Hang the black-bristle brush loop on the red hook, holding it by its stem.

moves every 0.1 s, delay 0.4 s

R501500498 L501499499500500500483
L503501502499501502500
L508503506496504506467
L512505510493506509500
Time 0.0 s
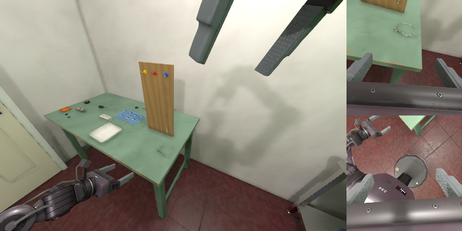C533 R519506289472595515589520540110e580487229 L443623327545549574589484456110e418615207

R500499500 L514506514492508511460
L515506515492509512464e452487557
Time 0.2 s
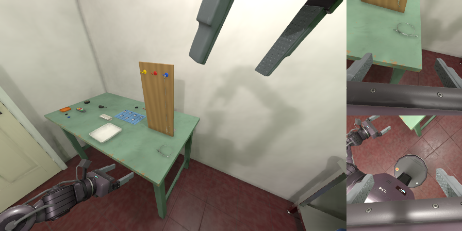C533 R519507289472595515589520540110e580487229 L443623327545550574589484456110e418615207

L515506515491510512462e448474561
L516506515491511511500e451461565
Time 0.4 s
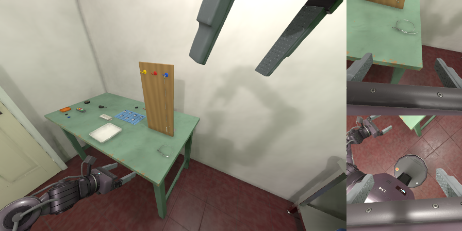C533 R519507289472595515589520540110e580487230 L444623328545553572588487454110e414615211

L516505515492511511474e457450567
L515504514493511510500e470450562
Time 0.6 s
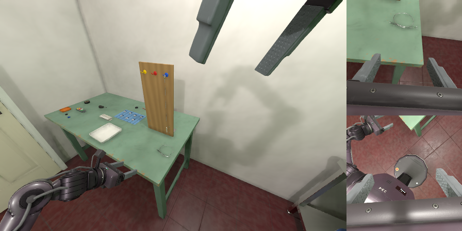C533 R519506289472595515589520540110e580487229 L448625332545563564585492448074e405614221

L513503512493510508500e483457553
L511502511494509506483e491459545
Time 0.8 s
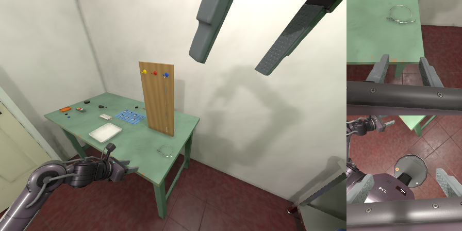C533 R519506289472595515589520540110e581487229 L452627336543571556582495442046e393609234

L508502510495508506500e501476538
L507502510495509505500e512499534
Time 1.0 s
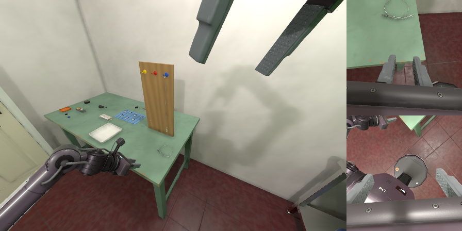C533 R519506289472595515589520540110e581487229 L455628339541578548577498436027e384598248

L510502511495509505500e520513534
L512503512495510505500e524513536
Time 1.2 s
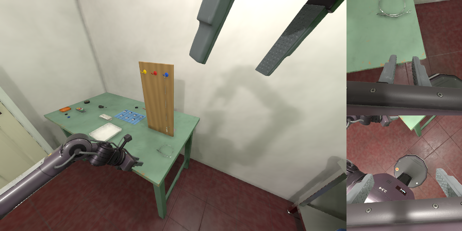C533 R519506289472595515589520540110e581487229 L458629342540582540572499431020e380589260

L515503514494513506500e524502539
L515503516494514506500e522487541
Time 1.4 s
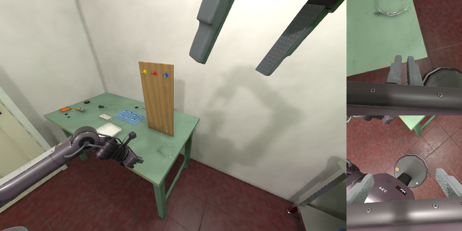C533 R519506289472595515589520540110e580487229 L459630345538586535568500427010e380582269

L515503518495515506500e521477540
L515505519495516505500e524476538
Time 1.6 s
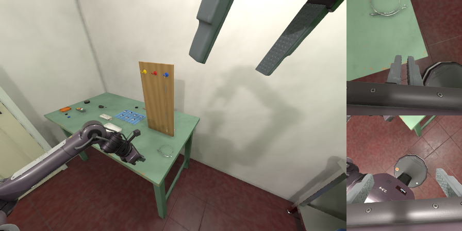C533 R519506289472595515589520540110e581487229 L461631348537588529563499422010e384585276

L515506520495516504500e528476536
L515507521496516504500e532480533
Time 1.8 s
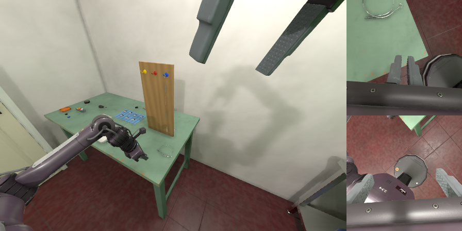C533 R519506289472595515589520540110e581487229 L464632351536591520554497416010e389586284

L516510523498517503500e537486531
L518513523499517502500e539488527
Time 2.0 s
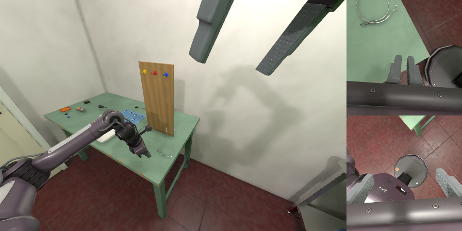C533 R519506289472595515589520540110e580487228 L467633355534593512544496410010e393580293

L519517523500517501500e541489523
L519520523503517500500e541490521
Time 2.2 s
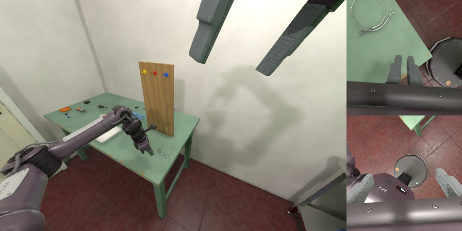C533 R519506289472595515589520540110e580487228 L470635360532594504533493406010e399575300

L519525523505516499500e541491518
L517525520506514499500e537492513
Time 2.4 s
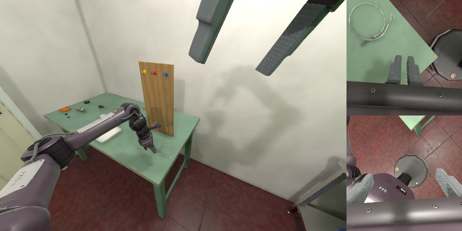C533 R519506289472595515589520540110e580487228 L474638366531595498520492402010e406572307

L512519514505509499500e527495508
L507511507504505499500e515498505
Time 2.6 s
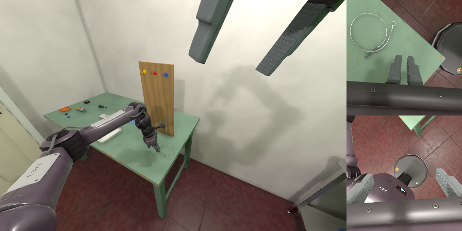C533 R519506289472595515589520540110e580487228 L478642371530595495507492401010e415569312

L503504502
hold
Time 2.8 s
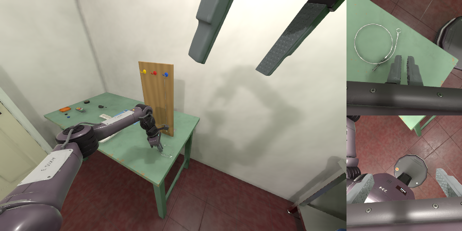C533 R519506288472595515589520540110e580487228 L482648376530595494495495400010e423567316

hold
hold
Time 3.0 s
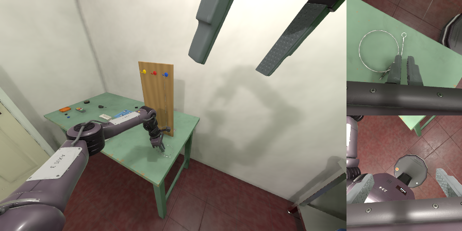C533 R519506288472595515589520540110e580486228 L484652379531595495489499401010e429566317

hold
hold
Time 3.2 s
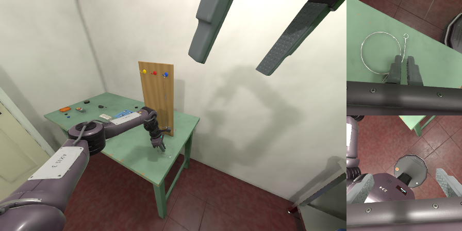C533 R519506288472595515589520540110e580487228 L484652380531595496488500401010e430566318

L501498496
hold
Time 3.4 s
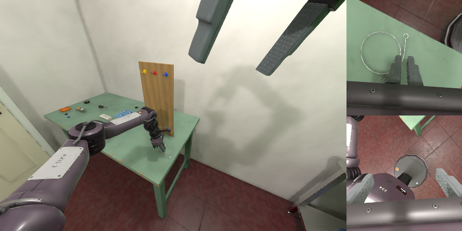C533 R519506288472595515589520540110e580487228 L484652380531595496488500401010e430566318

hold
hold
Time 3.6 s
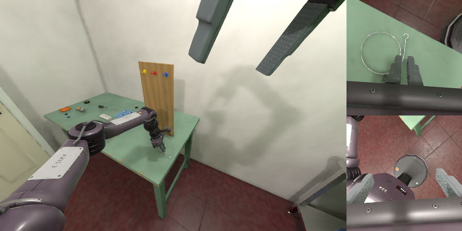C533 R519506288472595515589520540110e580487228 L484652380531595496488500401010e430566318

hold
L503508498
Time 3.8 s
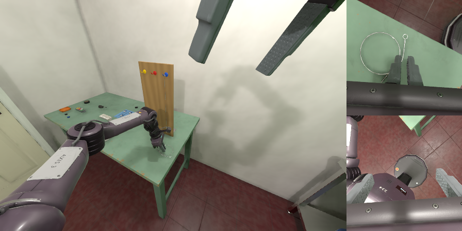C533 R519506288472595515589520540110e580487228 L485652379531595496488500401010e430566318

L507518498500501500500
L509525498500502500500
L510526498500502500500
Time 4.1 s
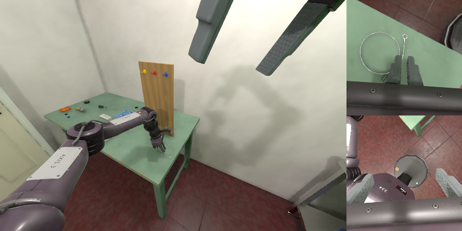C533 R519506288472595515589520540110e580487228 L484652379531595496488500401010e429566318

L507523498
L503516498
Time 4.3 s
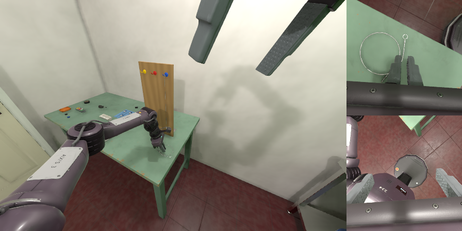C533 R519506288472595515589520540110e580487228 L485653379531595496488500401010e430566318

L501509498
L500505498
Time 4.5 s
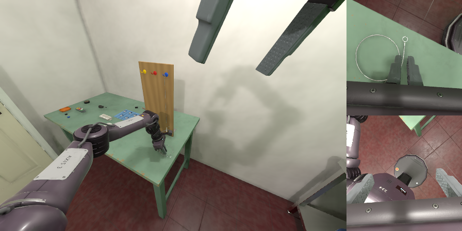C533 R519506288472595515589520540110e580487228 L487659379531595496487500401010e434569318

L500503498
hold
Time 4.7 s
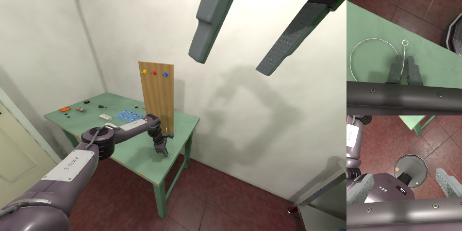C533 R519506288472595515589520540110e580487228 L488665379531595495486499401010e437572318

hold
L500502498500500501490
